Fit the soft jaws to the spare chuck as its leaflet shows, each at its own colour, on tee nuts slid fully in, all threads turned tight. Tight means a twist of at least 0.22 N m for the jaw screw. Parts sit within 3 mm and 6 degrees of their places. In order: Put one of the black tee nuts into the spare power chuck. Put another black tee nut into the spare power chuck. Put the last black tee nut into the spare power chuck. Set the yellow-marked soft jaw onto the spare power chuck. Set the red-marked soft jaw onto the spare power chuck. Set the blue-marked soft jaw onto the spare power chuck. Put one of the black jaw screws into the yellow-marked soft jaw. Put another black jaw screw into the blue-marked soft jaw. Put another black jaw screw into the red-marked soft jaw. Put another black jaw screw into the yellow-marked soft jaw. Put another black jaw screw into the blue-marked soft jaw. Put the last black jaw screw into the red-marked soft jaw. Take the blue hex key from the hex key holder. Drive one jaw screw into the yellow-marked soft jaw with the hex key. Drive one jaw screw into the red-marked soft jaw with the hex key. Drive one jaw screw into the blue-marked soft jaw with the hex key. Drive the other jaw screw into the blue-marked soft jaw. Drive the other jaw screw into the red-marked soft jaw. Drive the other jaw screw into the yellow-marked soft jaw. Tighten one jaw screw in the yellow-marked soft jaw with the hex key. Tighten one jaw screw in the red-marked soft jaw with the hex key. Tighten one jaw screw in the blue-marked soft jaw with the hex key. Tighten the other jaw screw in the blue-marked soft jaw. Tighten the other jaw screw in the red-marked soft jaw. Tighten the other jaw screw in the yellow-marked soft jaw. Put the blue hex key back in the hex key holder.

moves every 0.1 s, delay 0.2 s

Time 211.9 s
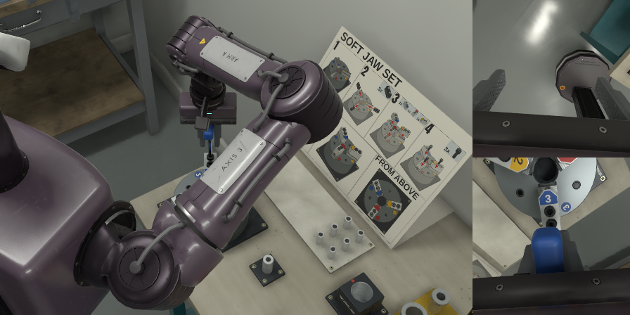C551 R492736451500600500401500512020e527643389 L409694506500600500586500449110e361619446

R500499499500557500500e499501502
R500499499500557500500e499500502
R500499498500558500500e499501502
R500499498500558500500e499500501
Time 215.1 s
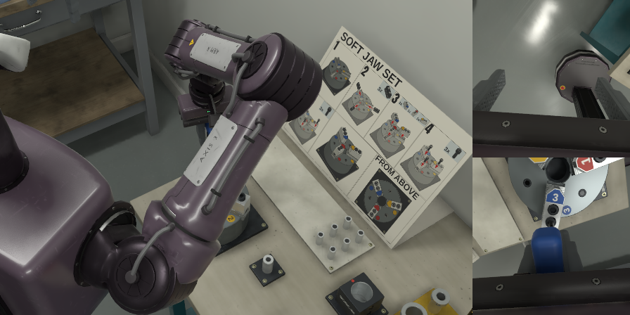C551 R492735451500600500408500460020e518630387 L409694506500600500586500449110e361619446

R501500498500443500500e500502502
R500500498500443500500e501503502
R500499499500443500500
R500499499500443500500e491493502
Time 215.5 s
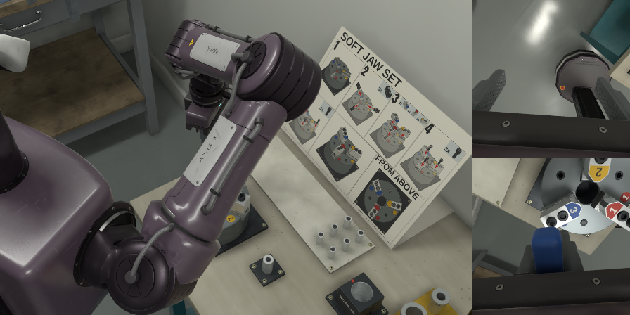C551 R492735451500600500472500404020e518630387 L409694506500600500586500449110e361619446

R500500498500456500500
R500503498500480500500
R500504499500495500500
R501503499
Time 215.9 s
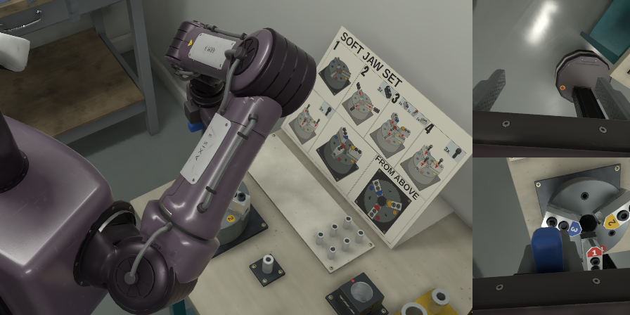C551 R492735451500600500549500413020e515628387 L409694506500600500586500449110e361619446

hold
hold
R501498499
R502494497
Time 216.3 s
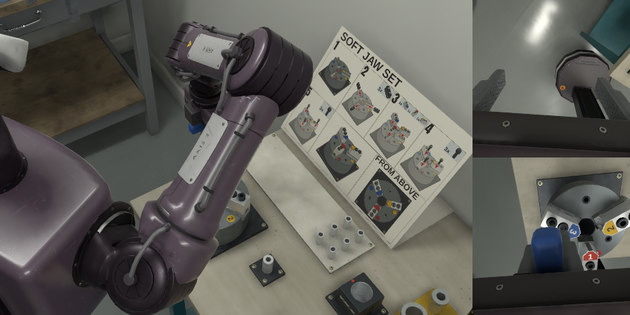C551 R492735451500600500553500415020e515628387 L409694506500600500586500449110e361619447

R507492489
R512492481
R513494481
R510497485
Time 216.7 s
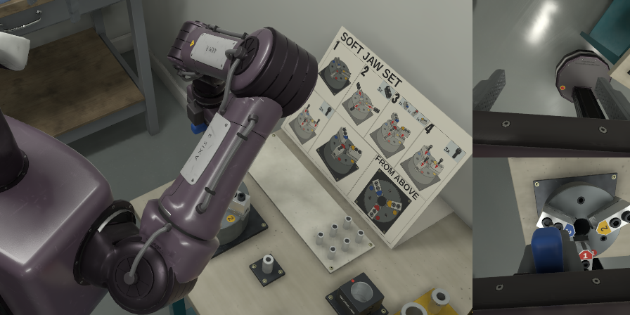C551 R494733449500600500553500415020e516626385 L409694507500600500586500449110e361619447

R506498492500500500500
hold
hold
hold
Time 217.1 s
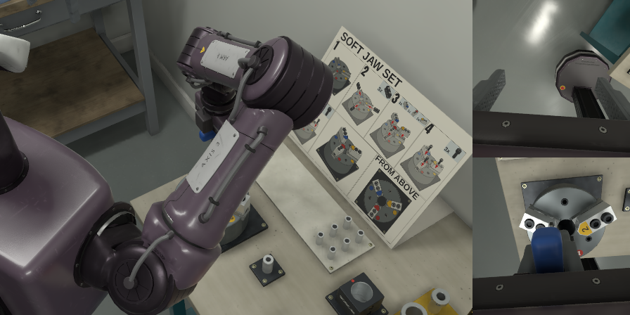C551 R498732444500600500553500415020e519625379 L409694506500600500586500449110e361619446

hold
hold
R495500505
R490501513
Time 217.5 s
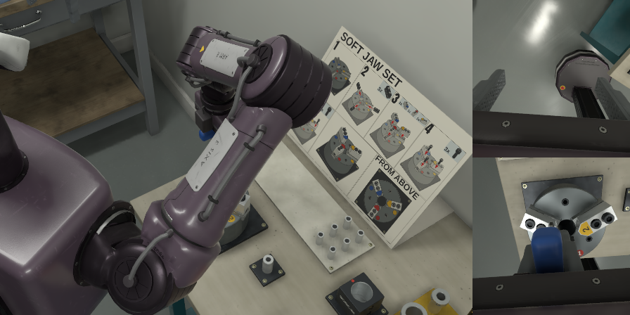C551 R498732444500600500553500415020e519625379 L409694506500600500586500449110e361619446

R487502515
R488502514
R493503507
R498502501
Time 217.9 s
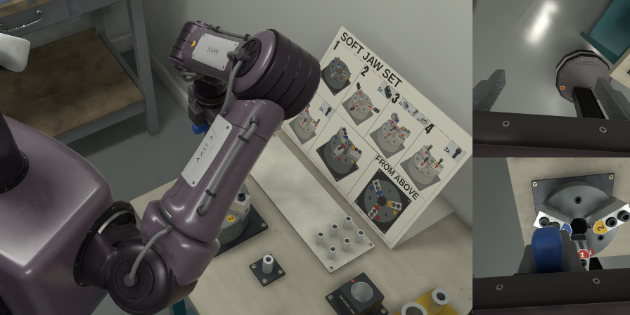C551 R493733450500600500553500415020e516626384 L409694506500600500586500449110e361619447

R501501498
R501502498
R500504498
R500505499
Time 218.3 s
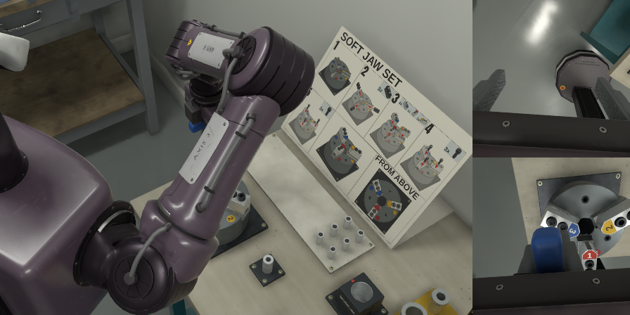C551 R492734451500600500553500415020e515627386 L409694506500600500586500449110e361619446

R500503499
hold
hold
R501499498501524500500
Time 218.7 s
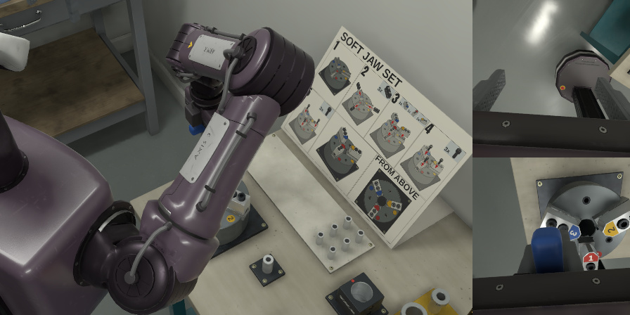C551 R492736451500600500553500415020e515628387 L409694506500600500586500449110e361619446

R501499498501549500500
R500500498500557501500
R500500498500557501500
R500500498500557500500
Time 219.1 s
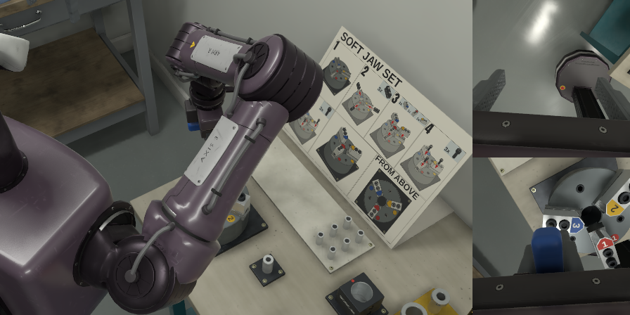C551 R492736451500600501508501400020e518631387 L409694506500600500586500449110e361619446

R500499498500557500500e507513503
R500499498500557500500
R500499498500558501500
R500500498500558501500
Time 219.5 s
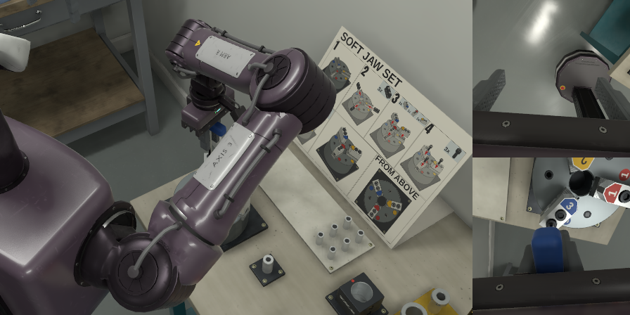C551 R492736451500600500428500430020e523637388 L409694506500600500586500448110e361619446

R500500498500557500500e505512504
R500500497500557500500
R500499498500557500500e501505502
R500499498500557500500e498502503
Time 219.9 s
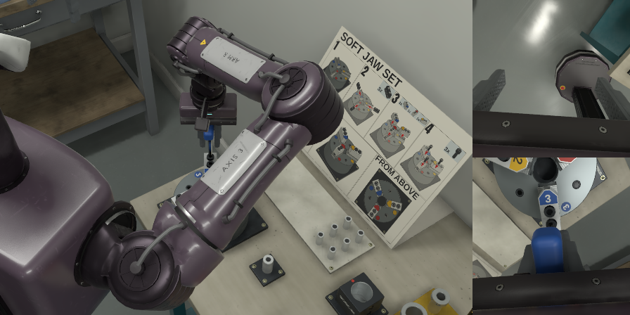C551 R492736451500600500401500512020e527643388 L409694506500600500586500449110e361619446

R500499498500557500500e497499502
R500499498500557500500e499502502
R500499498500558500500e498500503
R500500499500558501500e499502503
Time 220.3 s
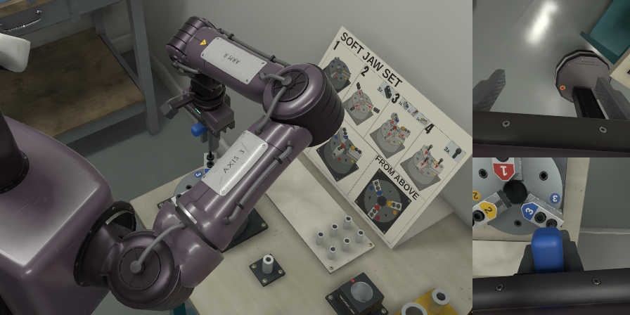C551 R492736451500600500446500584020e528644388 L409694506500600500586500449110e361619446

R500500499500557501500e498500502
R500499498500557500500e499502502
R500499498500557500500e498500502
R500499498500557501500e499502502
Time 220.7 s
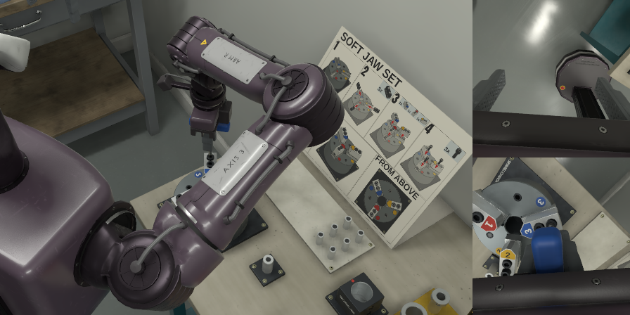C551 R492737451500600500531500595020e528644389 L409694506500600500586500449110e361619446

R500499498500558500500e499501502
R500499498500558500500e499503503
R501499498500553501500
R501496498500532501500
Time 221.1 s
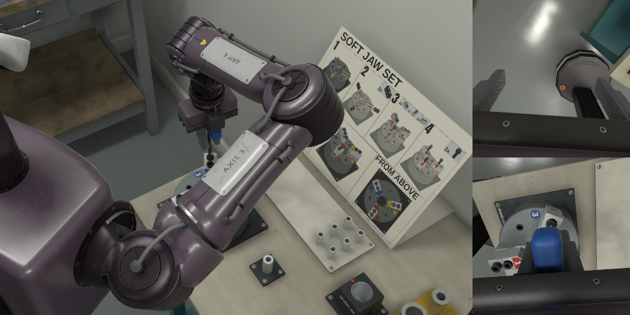C551 R492737451500600500593499536020e528644389 L409694506500600500586500449110e361619446

R500493498500505500500
R500492498500476500500
R499493498500454500500
R499493497500446500500
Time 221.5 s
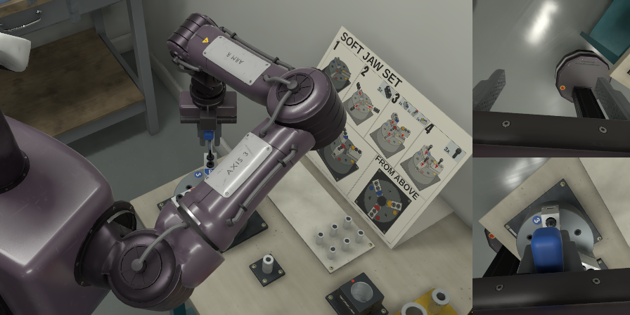C551 R492735451500600500600500506020e529646389 L409694506500600500586500449110e361619446

R499494496500445500500
R497496493500444500500e493486497
R496498490500444499500e493484496
R495499487501445500500e495486494
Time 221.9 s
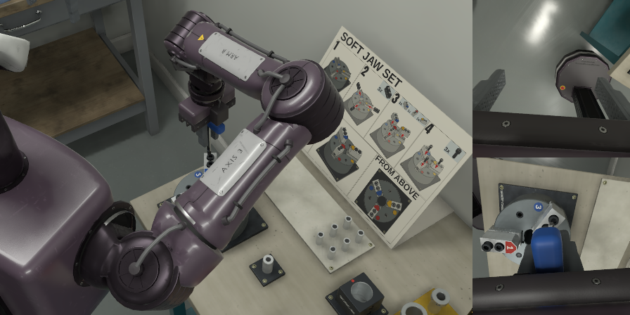C551 R491733450500600500564500577020e527641387 L409694506500600500586500449110e361619446

R493499484500445500500e496487493
R492499482500444500500e495488493
R491499481500444500500e495487493
R491499480500445500500e495487492
